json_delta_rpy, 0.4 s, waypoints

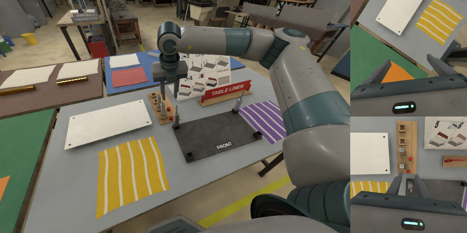R 612 -157 178, 22 -4 -97, -9 -100 2, 44. L 407 434 256, 24 -24 -94, -70 -71 0, 128. Base. Camera 131 -24 554, 66 -22 -72, -31 -95 0

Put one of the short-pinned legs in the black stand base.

{"right": {"position": {"x": 8.2, "y": 24.6, "z": 12.2}, "rotation": {"roll": 1.2, "pitch": 0.6, "yaw": 8.0}}, "left": {"position": {"x": 0.1, "y": -0.1, "z": 0.2}, "rotation": {"roll": -0.1, "pitch": 0.0, "yaw": 0.0}}, "base": {"forward": 0.0, "left": 0.1, "turn_left": 0.0}}
